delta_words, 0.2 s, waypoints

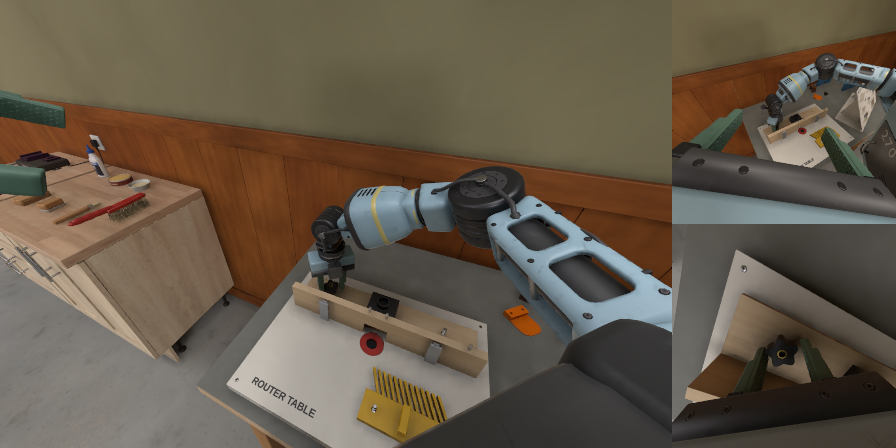R -11 535 463, 0 100 0, 96 0 27, 47. L -262 67 219, 74 40 53, 49 21 -84, 110. Base. Camera 593, 0 57 82, 100 0 0

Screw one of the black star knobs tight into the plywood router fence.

R right 1 ccw 29 L right 0 tipaway 0 B500500500
